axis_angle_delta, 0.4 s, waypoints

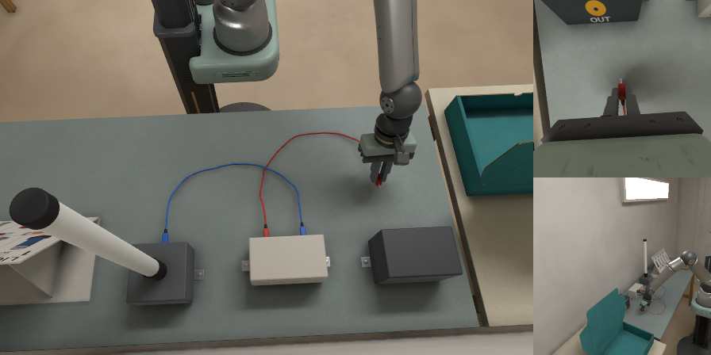R 351 -443 47, 1 -34 -94, -100 -4 0, 12. Base. Camera 70 -764 857, 2 38 -93, 100 -5 0

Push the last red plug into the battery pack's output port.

position: 2.5 -8.4 0.4; rotation: -0.02 -0.03 -1.00 2.0; gripper: 0.0
base: 0.0 0.0 0.0
